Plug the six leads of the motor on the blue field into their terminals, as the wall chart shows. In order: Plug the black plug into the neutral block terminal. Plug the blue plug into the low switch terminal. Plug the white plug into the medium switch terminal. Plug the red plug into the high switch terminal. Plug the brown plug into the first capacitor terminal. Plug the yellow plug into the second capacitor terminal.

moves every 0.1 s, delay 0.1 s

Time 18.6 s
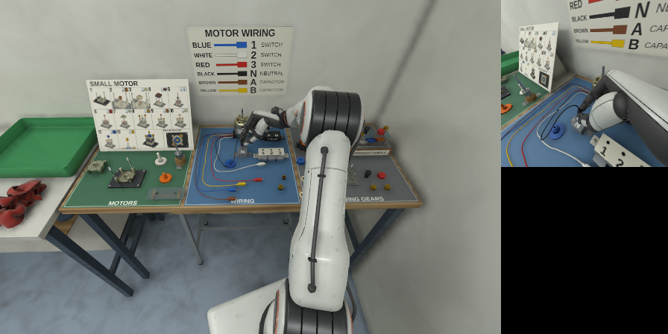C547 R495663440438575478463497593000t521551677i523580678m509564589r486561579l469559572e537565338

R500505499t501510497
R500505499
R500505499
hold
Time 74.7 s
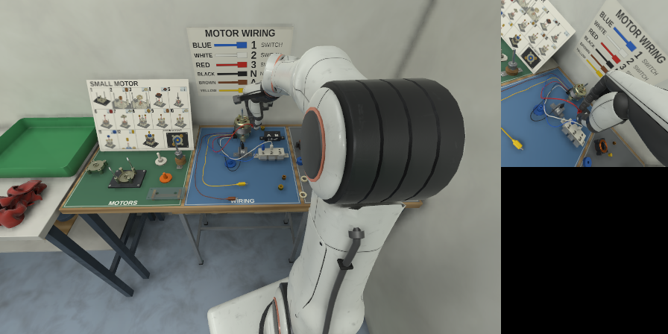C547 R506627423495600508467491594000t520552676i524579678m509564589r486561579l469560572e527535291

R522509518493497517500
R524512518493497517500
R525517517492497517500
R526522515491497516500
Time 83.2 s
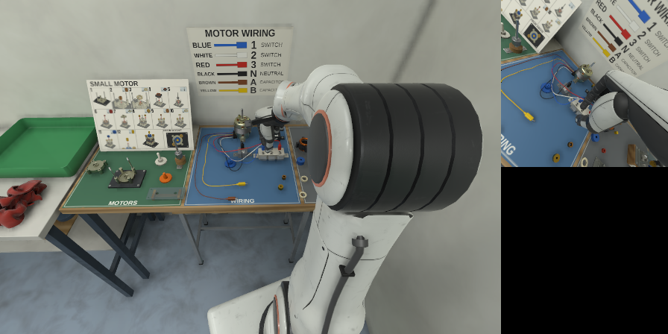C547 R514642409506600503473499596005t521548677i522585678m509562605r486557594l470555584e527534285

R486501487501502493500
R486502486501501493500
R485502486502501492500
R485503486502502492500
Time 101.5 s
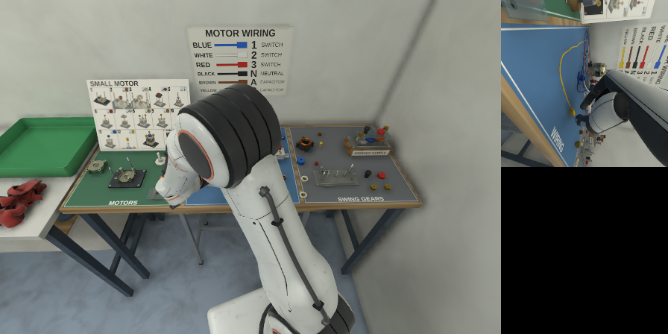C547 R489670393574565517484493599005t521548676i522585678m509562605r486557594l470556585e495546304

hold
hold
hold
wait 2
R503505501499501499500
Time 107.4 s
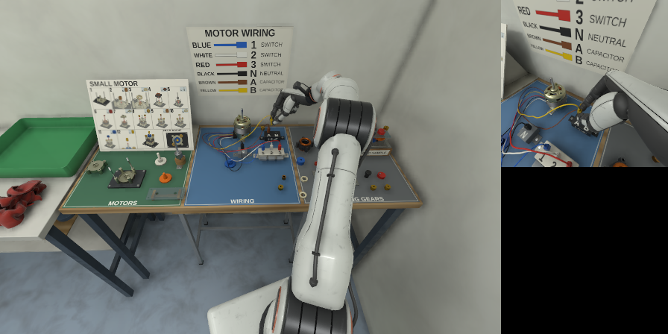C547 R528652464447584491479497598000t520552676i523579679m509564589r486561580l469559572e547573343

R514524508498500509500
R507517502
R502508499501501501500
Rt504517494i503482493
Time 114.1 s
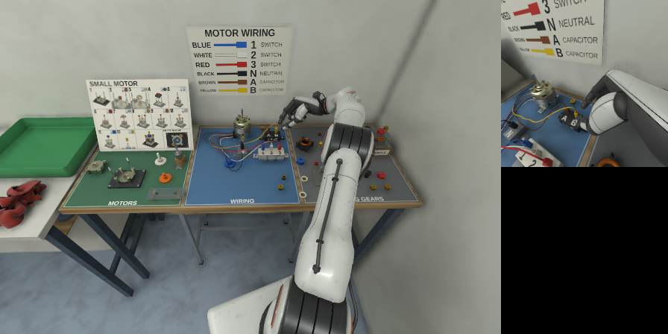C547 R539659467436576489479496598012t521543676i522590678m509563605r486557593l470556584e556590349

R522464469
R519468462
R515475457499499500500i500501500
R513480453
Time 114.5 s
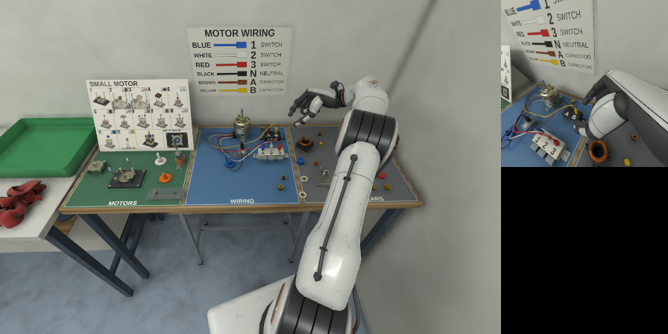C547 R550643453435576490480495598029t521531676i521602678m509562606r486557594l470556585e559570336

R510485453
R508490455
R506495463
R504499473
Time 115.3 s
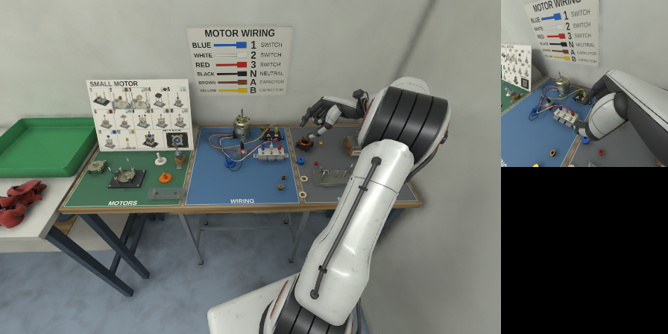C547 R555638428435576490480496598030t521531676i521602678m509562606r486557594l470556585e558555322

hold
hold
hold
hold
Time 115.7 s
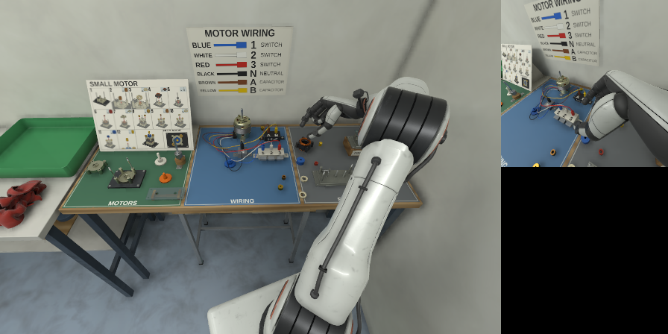C547 R555638428436576489479496598030t521531676i521602678m509562606r486557594l470556585e558556322

hold
hold
hold
hold
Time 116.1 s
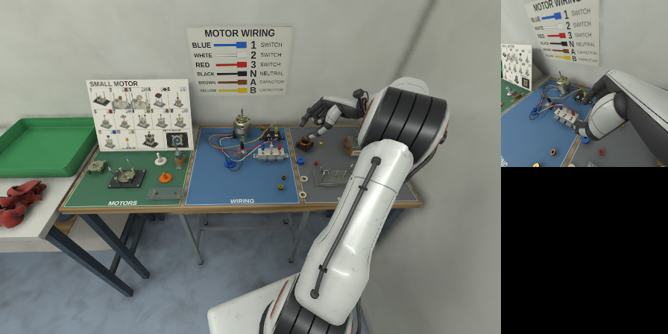C547 R555638428436576489479496598030t521531676i521602678m509562606r486557594l470556585e558556322

hold
hold
hold
hold
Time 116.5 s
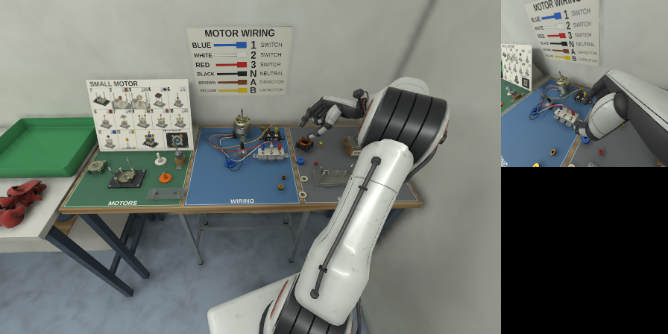C547 R555638428436576489479496598030t521531676i521602678m509562606r486557594l470556585e558556322

done
